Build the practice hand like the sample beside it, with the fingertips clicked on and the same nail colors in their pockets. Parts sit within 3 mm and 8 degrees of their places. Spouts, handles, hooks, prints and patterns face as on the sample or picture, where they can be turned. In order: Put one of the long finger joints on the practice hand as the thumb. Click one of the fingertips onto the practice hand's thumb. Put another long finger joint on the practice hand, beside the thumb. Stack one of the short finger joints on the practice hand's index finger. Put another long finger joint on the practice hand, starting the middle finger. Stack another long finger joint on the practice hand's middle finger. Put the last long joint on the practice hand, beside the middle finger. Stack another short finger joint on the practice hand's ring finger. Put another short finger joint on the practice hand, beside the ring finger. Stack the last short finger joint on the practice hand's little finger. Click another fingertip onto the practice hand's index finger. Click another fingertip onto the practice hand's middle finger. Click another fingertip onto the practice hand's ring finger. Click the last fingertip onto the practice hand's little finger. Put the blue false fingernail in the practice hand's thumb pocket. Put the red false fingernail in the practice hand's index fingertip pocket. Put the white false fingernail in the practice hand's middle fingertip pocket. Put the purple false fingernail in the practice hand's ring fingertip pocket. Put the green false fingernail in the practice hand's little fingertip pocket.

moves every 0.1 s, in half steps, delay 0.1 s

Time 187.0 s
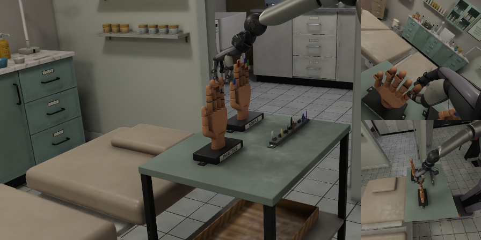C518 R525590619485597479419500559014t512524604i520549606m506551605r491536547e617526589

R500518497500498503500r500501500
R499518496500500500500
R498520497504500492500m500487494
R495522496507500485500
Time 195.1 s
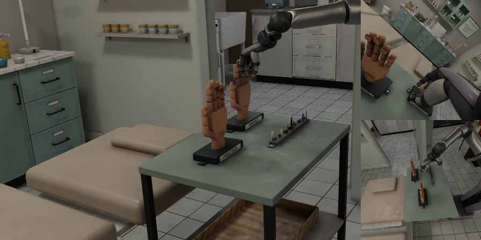C518 R550591633489599492426497567010t513523604i513555605m505536562r492534555e647548621

R575530539514504485500t500501500i500499500m500500501r499500500
R572532539516504484500t501508498i501493498m500501500r500500499
R571534537514504485500t499496502i498506502m500500501r500500501
R571536537516504484500t500503499i500497499e546532506
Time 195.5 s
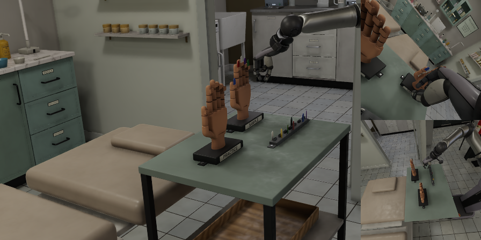C518 R563597641498600501427498568000t513529603i514548604m505537562r491534554e656551622

R571538537514504485500t499496502i499505502m500500501e546538506
R571540537513506483500t500497501e543540506
R568542537513506483500
R567546535514504485500
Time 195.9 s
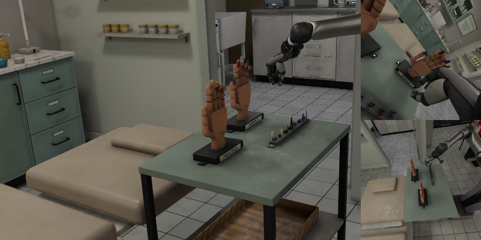C518 R576604648507599509429499570005t513527604i513552606m505536562r492534555e665557623

R566548536514504485500
R565552535514504485500
R562554534511504485500
R561558533511504485500
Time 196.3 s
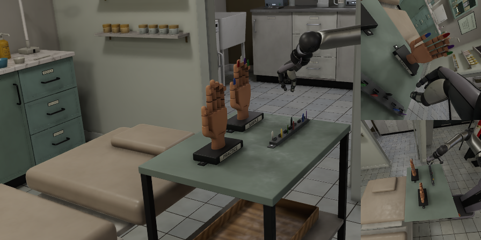C518 R588613655516597516431499572006t513526605i513553606m505537563r492534555e672564623

R555564529511504487500
R551568527509504489500
R541570522509502491500
R531570515507502493500
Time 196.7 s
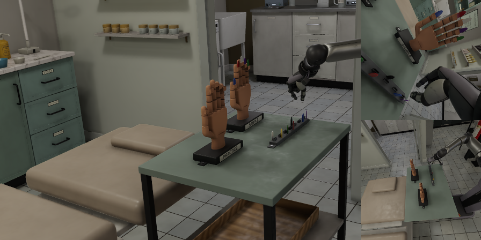C518 R598624661523595521432500574006t513526605i513553606m505537563r492534555e678574623

R519564509505500494500
R510558503504502495500
R503546500
R499534498
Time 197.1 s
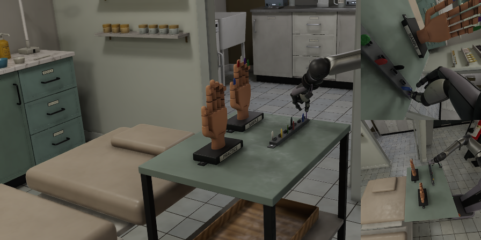C518 R601635663527593524433500574006t513526605i513553606m505537563r492534555e679578623

R499520498
hold
hold
hold
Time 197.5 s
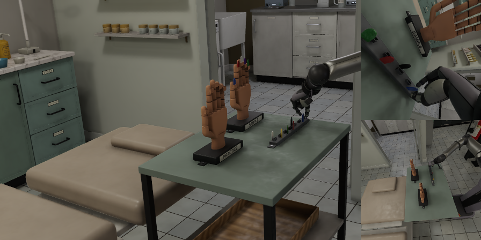C518 R601639663527593524433500574006t513526605i513553606m505537563r492534555e677577623

hold
hold
hold
R497496500
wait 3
R500502500t500504500i501495500
Rt500506500i501493500
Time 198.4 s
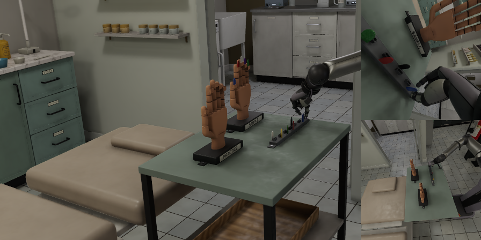C518 R601638663527593524433500574006t513526605i513553606m505537563r492534555e677577623

Rt500506500
R499500498t500506500i501493499
R499500498500498500500t500505500
Rt500505500
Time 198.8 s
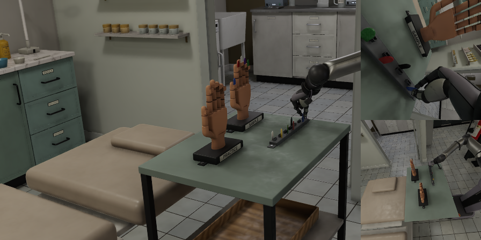C518 R601639663527593524433500574000t513531605i514547606m505537563r492534555e677577623

Rt500504498i500496498m500500499
R499496498t501507497i501492497m500500498r500500498
R499476498t501509496i502489496m500500497
R498450497r500500497
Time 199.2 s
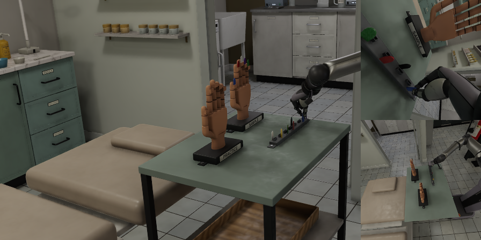C518 R601639663527593524432500574000t513533605i514544605m505537562r492534555e677577623

R496418488m500500497
R491394477r500500498e508504497
R481382457503500500500m500500497r500500498
R473384438
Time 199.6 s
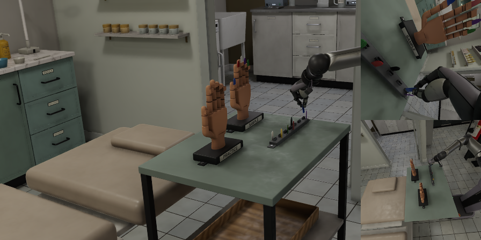C518 R601627662526593524432500574000t513534604i515543605m505537558r492534552e679578622

R463392421503498500500m500500497r500500498e476448505
R455402409501498502500
R447414403501498502500m500500498r500500498
R440424400501498502500m500500498r500501498
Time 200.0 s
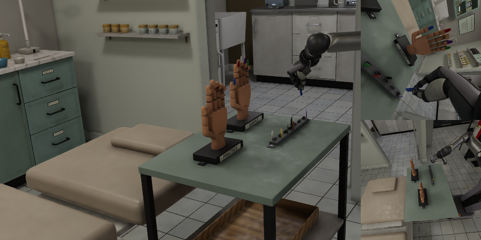C518 R595608650525593526432498573000t513534604i515543605m505537555r492534550e676570623

R432432399503498500500
R425440399504498502500
R414446402t502509496m500501499r500501499e404408476
R408452406502498503500
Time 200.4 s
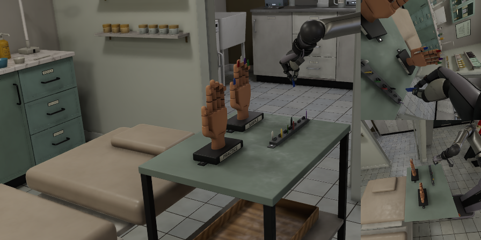C518 R584596633524593528431496572000t513534604i515543605m505537554r492535548e664553621

R400458412
R393464417502498503500
R385470423
R380476429502498503500
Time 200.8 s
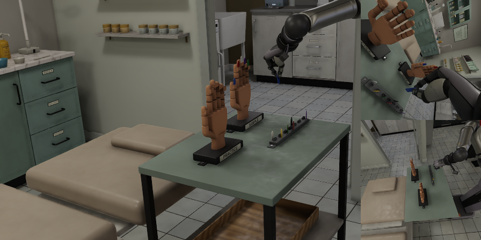C518 R568588618523593529431495572000t513533604i515543605m505538553r492536547e645539615

R376480437502496503500
R375486442
R371492447502496503500e384508441
R370498453e384522441
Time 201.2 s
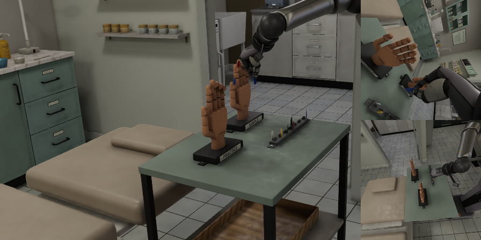C518 R546585607521593530430493571000t513533604i515543605m505538553r492536547e624533604

R369506459502498503500e384536438
R371516465e390546433
R385530470502498503500e401554438
R404542476t502509497r500501500e418558448
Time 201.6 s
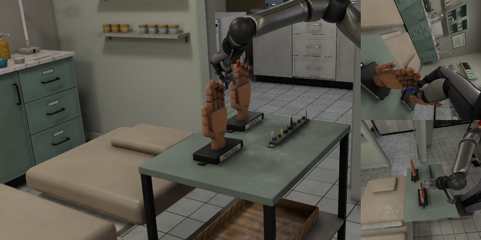C518 R524586599520593531429492570000t513533604i515543605m505538553r492536547e604539593

R438550486
R469550495
R492534499
hold
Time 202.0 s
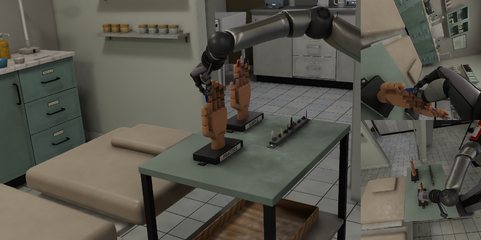C518 R510594596520593532429491570000t513533604i515543605m505538553r492536547e592547586

hold
hold
Rt503510497
hold
